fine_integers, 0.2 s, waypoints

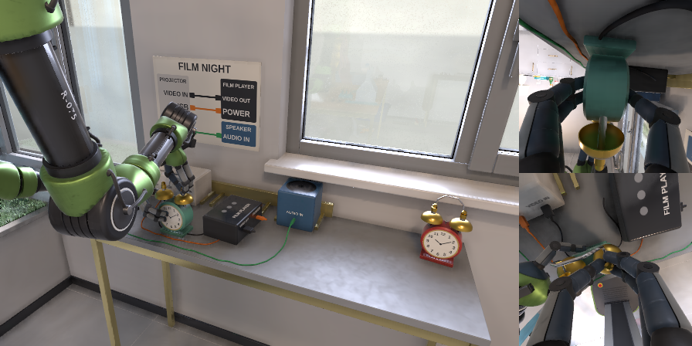R 546 11 154, 24 -3 -97, -7 -100 1, 1, tips 0 -9 145, 12 5 145, -12 12 147. L 537 63 66, 16 -90 -41, 99 17 0, 44, tips 0 30 145, 12 -30 146, -12 -30 146. Base. Camera -94 -657 578, 78 49 -38, 54 -84 2
54556,1144,15438,30941,-1077,3840,52,0,-870,14475,1152,537,14514,-1151,1248,14675,53664,6327,6572,13623,16155,-8737,4357,0,3020,14464,1152,-3045,14580,-1151,-3048,14578,0,0,0

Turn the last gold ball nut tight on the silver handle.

54631,1201,15457,30135,-5559,3982,0,0,463,13819,1152,-96,14191,-1151,-192,14085,53516,6281,6170,13536,16289,-8636,2903,0,275,13588,1152,-749,13911,-1152,-755,13913,8,-40,-4
